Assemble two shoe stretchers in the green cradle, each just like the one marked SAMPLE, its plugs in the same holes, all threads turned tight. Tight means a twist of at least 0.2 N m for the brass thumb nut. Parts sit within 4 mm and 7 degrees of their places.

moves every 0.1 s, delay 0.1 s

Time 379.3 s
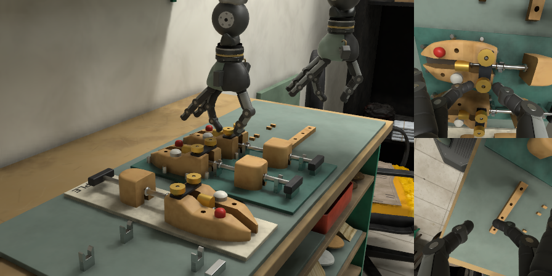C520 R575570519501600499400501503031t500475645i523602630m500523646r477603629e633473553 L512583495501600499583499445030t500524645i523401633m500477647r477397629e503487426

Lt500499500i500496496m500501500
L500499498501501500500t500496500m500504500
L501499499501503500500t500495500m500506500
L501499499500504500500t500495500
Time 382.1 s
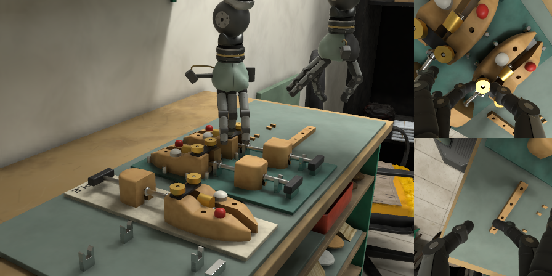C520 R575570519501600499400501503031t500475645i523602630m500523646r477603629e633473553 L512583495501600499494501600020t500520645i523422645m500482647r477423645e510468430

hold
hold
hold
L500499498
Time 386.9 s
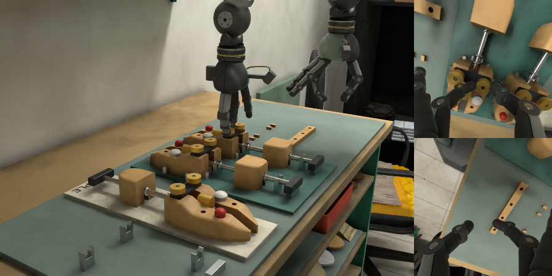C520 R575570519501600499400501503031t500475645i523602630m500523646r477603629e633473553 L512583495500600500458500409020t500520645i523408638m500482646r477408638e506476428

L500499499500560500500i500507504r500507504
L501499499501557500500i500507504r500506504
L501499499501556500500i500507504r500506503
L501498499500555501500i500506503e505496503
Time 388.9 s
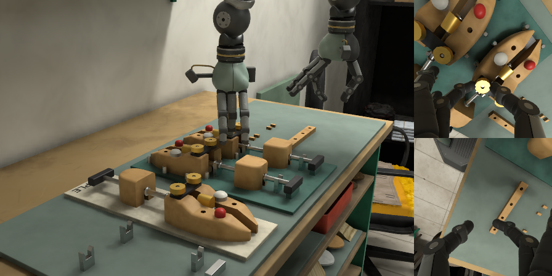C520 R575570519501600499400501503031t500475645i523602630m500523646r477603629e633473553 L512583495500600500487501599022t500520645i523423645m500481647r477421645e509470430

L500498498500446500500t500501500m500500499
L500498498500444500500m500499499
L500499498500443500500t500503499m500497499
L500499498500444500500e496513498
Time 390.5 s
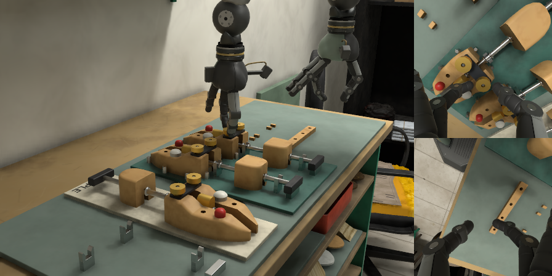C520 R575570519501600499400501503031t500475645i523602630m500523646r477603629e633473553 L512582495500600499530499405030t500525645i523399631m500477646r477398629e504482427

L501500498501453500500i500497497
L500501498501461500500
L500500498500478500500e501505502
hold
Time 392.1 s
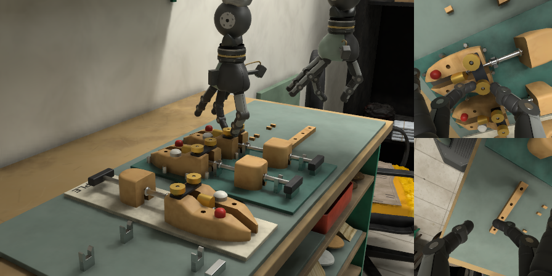C520 R575571519501600499400501503031t500475645i523602630m500523646r477603629e633473553 L512583495500600500542500409020t500520645i523403633m500482646r477401632e504483427

L500498499500558500500i500507505r500506505e507483505
L500499499500559500500i500507505r500507505
L500499499500560500500i500506504r500507505
L500498500500559500500i500506504m500515494r500507504e510483506
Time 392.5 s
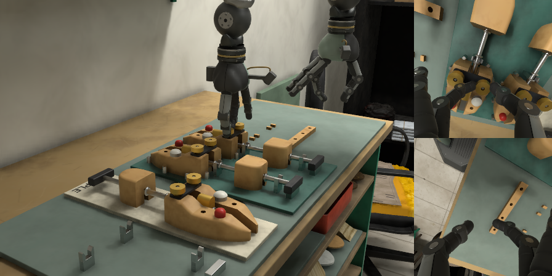C520 R575570519501600499400501503031t500475645i523602630m500523646r477603629e633473553 L512583495500600500458500409020t500520645i523410639m500482646r477408638e506476428

L500498500501559500500i500504502r500507504
L501499500501558500500r500506504
L501499499500557500500i500502501r500506503
L501499499500557501500i500503502e506494504
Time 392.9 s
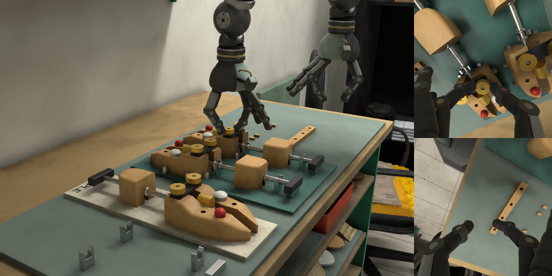C520 R575570519501600499400501503031t500475645i523602630m500523646r477603629e633473553 L512583495501600500403500475020t500520645i523415642m500482646r477415642e509469430

L501499499500555500500i500504502r500502501e502500502
L501499499500556500500i500503501r500503501e500503501
L501499499500556500500e501502501
L501499499500556500500i500502501e501501501
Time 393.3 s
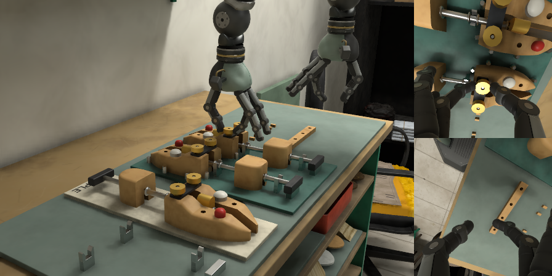C520 R575570519501600499400501503031t500475645i523602630m500523646r477603629e633473553 L512583495500600500416500555020t500520645i523419644m500482646r477420644e511467431

L502499499500556500500i500503501r500502501e500503501
L502499499500551501500e498506500
L501499498500545500500e497506499
L501499498500529500500e497506499
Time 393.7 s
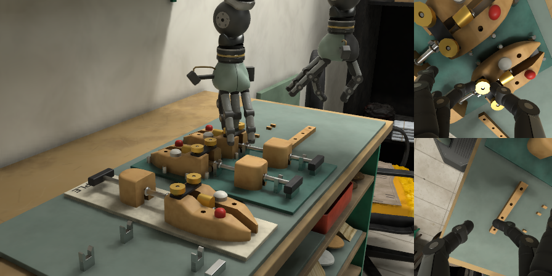C520 R575570519501600499400501503031t500475645i523602630m500523646r477603629e633473553 L512583495500600500480500598020t500520645i523422645m500482646r477422645e511468431

L502499498501512500500
hold
L502499498500500500500
hold
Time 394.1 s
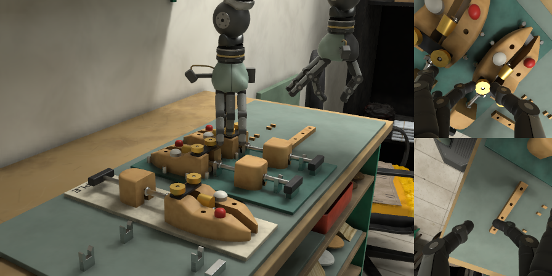C520 R575570519501600499400501503031t500475645i523602630m500523646r477603629e633473553 L512583495500600500498500600020t500520645i523422645m500482646r477422645e509469430

Lt500489496m500514495
L501499499500498500500t500495498m500507498
L501499498500495500500t500501500m500501500e498509501
L501499498500481500500m500499500e493517498
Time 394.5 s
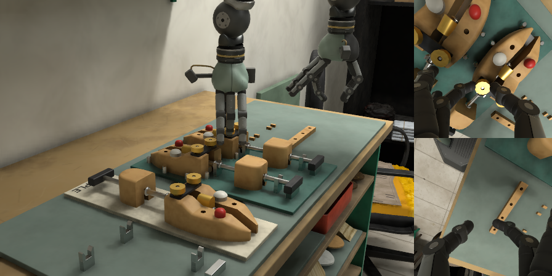C520 R575570519501600499400501503031t500475645i523602630m500523646r477603629e633473553 L512583495500600500496500600021t500520645i523422645m500481646r477422645e510469430

L501498498500461500500t500501500
L501498498500449500500m500499500
L500498498500446500500t500502500
L500499498500446500500t500503500m500497500e496514498
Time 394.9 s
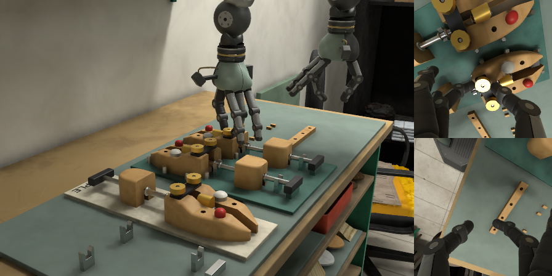C520 R575570519501600499400501503031t500475645i523602630m500523646r477603629e633473553 L512582495500600499442501581024t500521645i523422645m500479647r477422645e506475428

L500499497500445500500
L500499498500445500500t500502500i500496498m500498500r500495498e497513499
L500499498500446500500i500487493r500486492
L500500498500445500500i500486492r500483490e499508500
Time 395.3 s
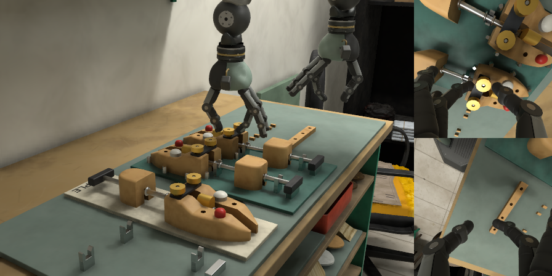C520 R575570519501600499400501503031t500475645i523602630m500523646r477603629e633473553 L512582495501600500401501513029t500524645i523420644m500477647r477420645e504481427

L500500498500446500500i500486492r500483489e502502502
L500498499500446500500i500488492r500487491e503497503
L501498498500446500500i500490493r500492493e502499502
L501500498500446500500i500493494r500495496e502502502
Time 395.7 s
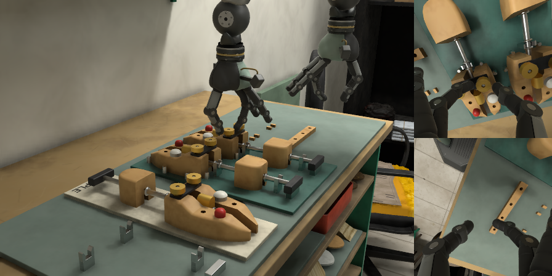C520 R575570519501600499400501503031t500475645i523602630m500523646r477603629e633473553 L512582495501600500422500437029t500524645i523403634m500477647r477401633e504482427

L500500498500446500500e502503502
L500499498500446500500e502502502
L500499498500446500500i500497497r500497497e502501502
L500499499500446501500e501501502
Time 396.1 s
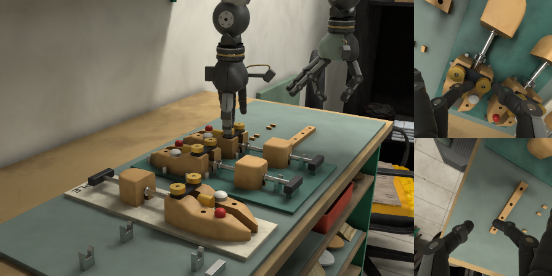C520 R575570519501600499400501503031t500475645i523602630m500523646r477603629e633473553 L512582495501600499493499400029t500524645i523401632m500477647r477399631e504483427

L500500499500446501500e501502502
L501501498500450500500r500497497
L501501498501457500500
L500501498501471500500
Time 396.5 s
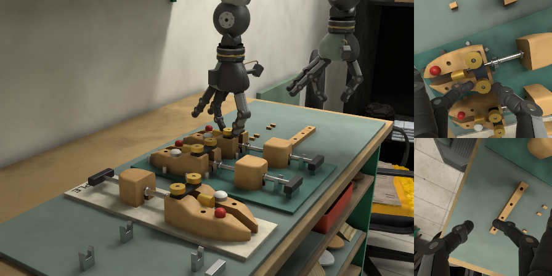C520 R575570519501600499400501503031t500475645i523602630m500523646r477603629e633473553 L512583495501600499564499423029t500524645i523400632m500477647r477400632e504484427

L500500498500487500500
hold
hold
hold
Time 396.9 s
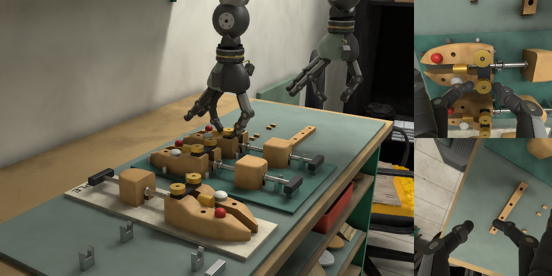C520 R575570519501600499400501503031t500475645i523602630m500523646r477603629e633473553 L512583495500600499577499436029t500524645i523400632m500477647r477400632e503487426

hold
hold
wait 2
L501499498501501500500t500497500i500497497m500502500r500497498
L501499498501503500500t500494500m500505500
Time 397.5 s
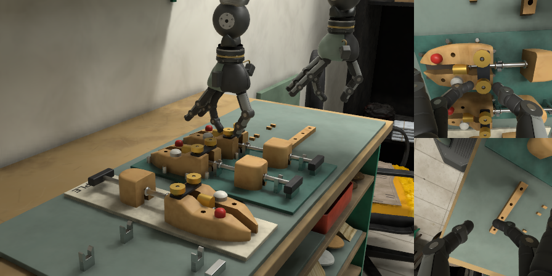C520 R575570519501600499400501503031t500475645i523602630m500523646r477603629e633473553 L512583495500600499577499436029t500524645i523400632m500477647r477400631e503487426

L501499498500505500500
L500499498500508500500t500494500m500505500
L500499498500516500500t500498499m500503499e503493503
L500499498500525500500t500494498i500498498m500509497r500502502
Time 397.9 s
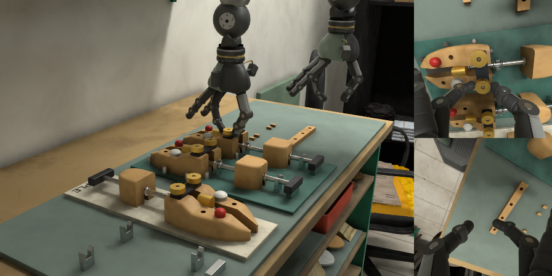C520 R575570519501600499400501503031t500475645i523602630m500523646r477603629e633473553 L512583495501600500569500428022t500520646i523401632m500480647r477398629e503486426

L500499499500539500500t500490496i500502501m500515494r500506505
L500499499500550500500t500488495i500505504m500517493
L500498499501556500500i500506504m500517494r500506505e505485504
L501498499501557500500t500488496i500504503r500506505
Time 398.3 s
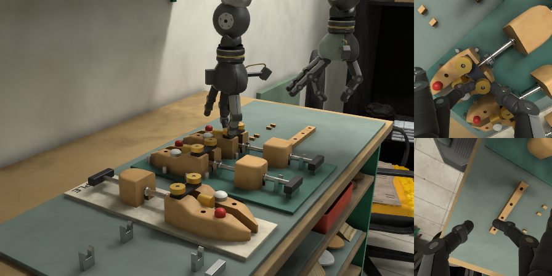C520 R575570519501600499400501503031t500475645i523602630m500523646r477603629e633473553 L512583495500600500515500401020t500519645i523407637m500482646r477403633e504482427

L501498499500557501500i500502502r500507505e509482506
L501499498500556501500t500489496
L501498499500557500500r500506504
L501498499500556500500i500501500r500506504
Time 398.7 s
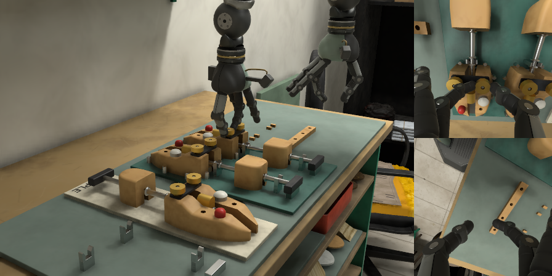C520 R575570519501600499400501503031t500475645i523602630m500523646r477603629e634473553 L512583495500600500435500424020t500519645i523411640m500482647r477410639e507474428

L500499498500556500500i500502501r500507504e504495503
L500499498500555500500i500503502r500505503e501500501
L500499498500547500500i500505503e500503501
L501498498500538501500r500502501e500503501
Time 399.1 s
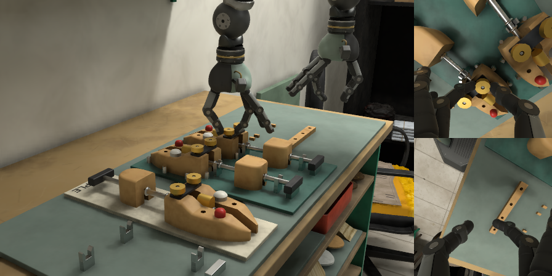C520 R575570519501600499400501503031t500475645i523602630m500523646r477603629e633473553 L512583495501600500400501496020t500519645i523412641m500482647r477416643e508471429

L501498499500523501500i500502501
Li500501501
hold
Li500501500r500501500
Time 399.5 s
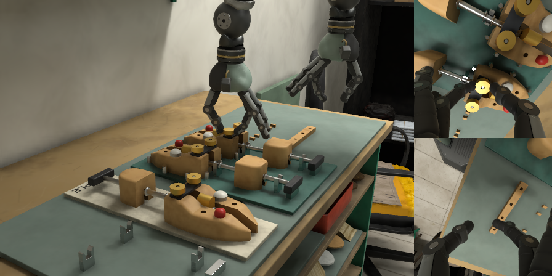C520 R575570519501600499400501503031t500475645i523602630m500523646r477603629e633473553 L512583495500600500403500524020t500519645i523415643m500482647r477418644e508471429

L500499498t500491497i500499499m500513495
Lt500497499i500499499m500504499
Lt500501500m500499500r500499500
hold
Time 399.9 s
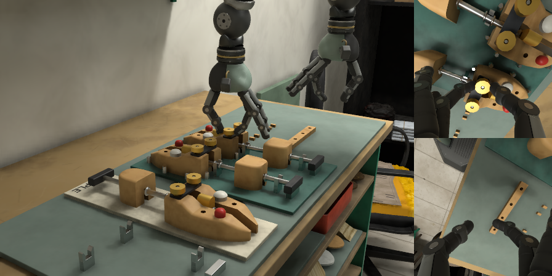C520 R575570519501600499400501503031t500475645i523602630m500523646r477603629e633473553 L512583495500600500403500523021t500520645i523415642m500481647r477419644e508471429

Lt500501500
Lt500501500m500499500
Lt500503500m500497500
Lt500504500
hold
Lt500502500i500492495r500491494
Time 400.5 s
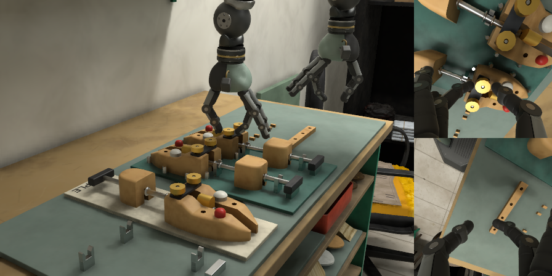C520 R575570519501600499400501503031t500475645i523602630m500523646r477603629e633473553 L512583495500600500403500523029t500524645i523415642m500477647r477418644e508471429

Li500488492r500486490
Li500486490r500485490
Lr500487491
Li500493494r500492494
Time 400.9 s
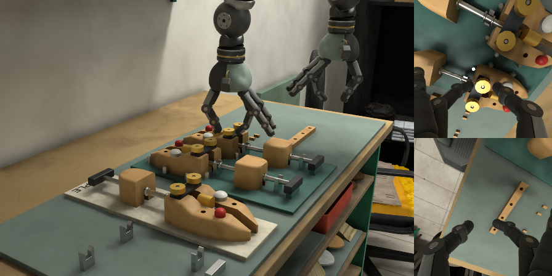C520 R575570519501600499400501503031t500475645i523602630m500523646r477603629e633473553 L512583495500600500403500523030t500525645i523404635m500477647r477404635e508471429

Li500495496r500496496
L501499498500499500500t500497500m500503500r500498498
L501499498500492499500t500494500i500498498m500506500
L501500498500485499500
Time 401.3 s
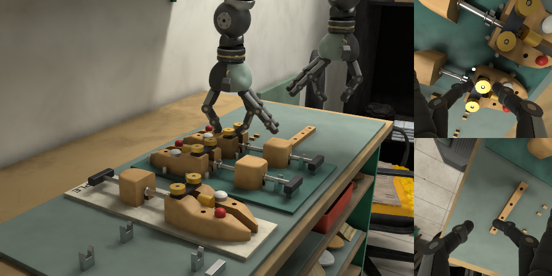C520 R575570519501600499400501503031t500475645i523602630m500523646r477603629e633473553 L512583495500600500402500521029t500524645i523398630m500478647r477401632e508471429

L500500498500489500500t500494500m500506500
Lt500498499m500502499
Lt500489496i500502502m500517493r500498498
L501500498500501500500t500480491i500506505m500531484r500501501
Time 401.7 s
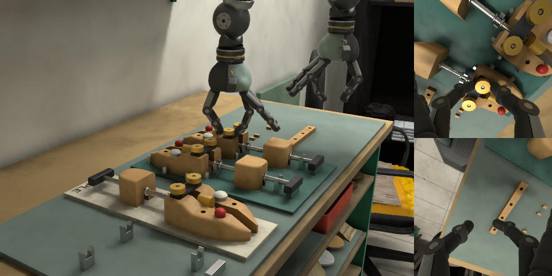C520 R575570519501600499400501503031t500475645i523602630m500523646r477603629e633473553 L512583495501600500400501509022t500521646i523398629m500481647r477401632e507473429

L501500498500507500500t500473486m500540476r500505504
L500499499500514500500i500506505m500538478r500506505
L500499499500517500500i500506505r500507505
L501498498501517500500i500507505e501500501
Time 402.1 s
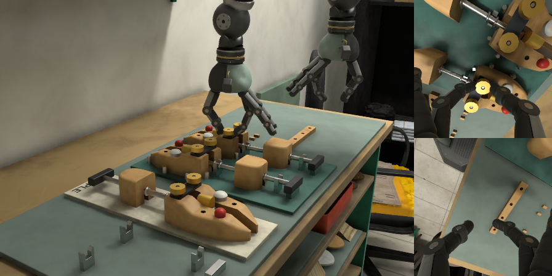C520 R575570519501600499400501503031t500475645i523602630m500523646r477603629e633473553 L512584495501600499403501522018t500519644i523404634m500483646r477405636e508472429

L501498498501514500500i500507505r500504503e498504499
L501499498500510500500i500507504r500505503
L501499499500506500500i500507504
Lr500502501
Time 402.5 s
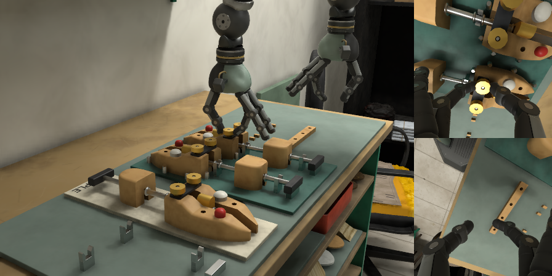C520 R575570519501600499400501503031t500475645i523602630m500523646r477603629e633473553 L512584495501600499408501540018t500519644i523412640m500483646r477411640e507472429

L501498498i500506503r500503502
Li500506503r500504502
L501499498500502500500
L501499498500509500500i500504502r500501501
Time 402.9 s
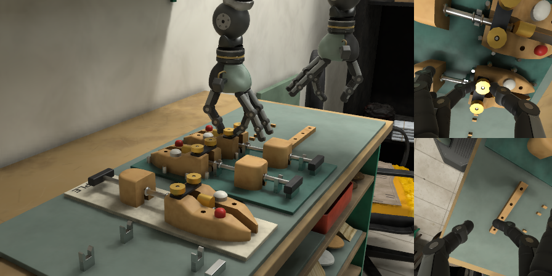C520 R575570519501600499400501503031t500475645i523602630m500523646r477603629e633473553 L512584495501600500409501541018t500519644i523419644m500483646r477416643e508472429

L501498499500515501500i500503501r500502501
L501498498500519501500e500502500
L501499498501519500500r500498499
L500499498500516500500r500499499
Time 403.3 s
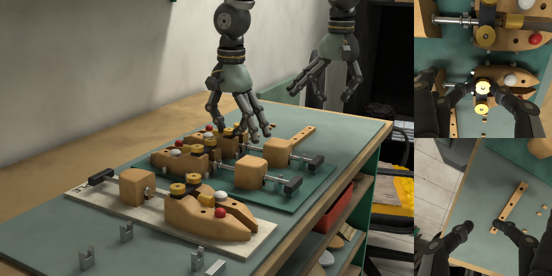C520 R575571519501600499400501503031t500475645i523602630m500523646r477603629e633473553 L512584495500600499420501560018t500519644i523422645m500483646r477418644e508472429

L500498499500513500500
L501499499500507500500r500499499
Lr500501500
Lt500474488r500503501
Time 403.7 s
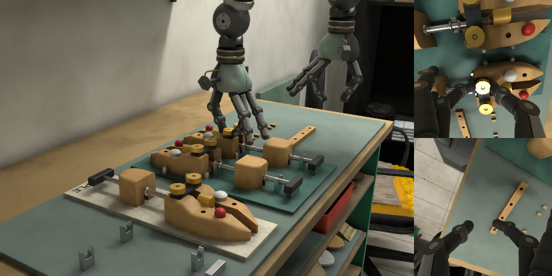C520 R575570519501600499400501503031t500475645i523602630m500523646r477603629e633473553 L512584495501600499429501571018t500519644i523422645m500483646r477416643e508471430

hold
L501499498501502500500r500504502
L501499498501504500500
L501499498500505500500
L501499499500504500500
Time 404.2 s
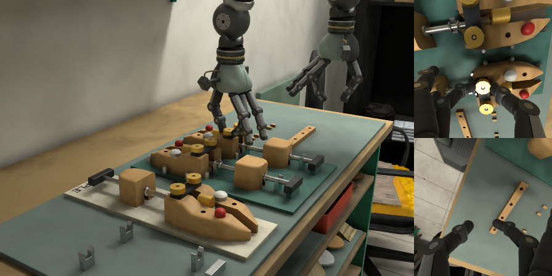C520 R575570519501600499400501503031t500475645i523602630m500523646r477603629e633473553 L512584495501600500431501572018t500519644i523422645m500483646r477421645e508471429

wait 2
Lt500480491m500530485r500501500
Lt500493498m500511497r500501500
Lt500501500m500500501r500499500
Lm500499500r500499500
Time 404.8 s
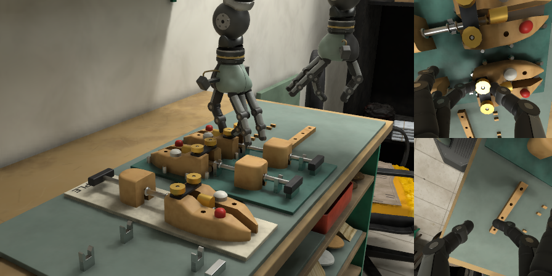C520 R575570519501600499400501503031t500475645i523602630m500523646r477603629e633473553 L512584495501600500433501574019t500519644i523422645m500482646r477422645e508471429

L501499498
L500499498t500500499m500500499
Lt500502499m500498499
Lt500505500i500492496m500494500r500492496
Lt500506500i500486492m500493500r500487492
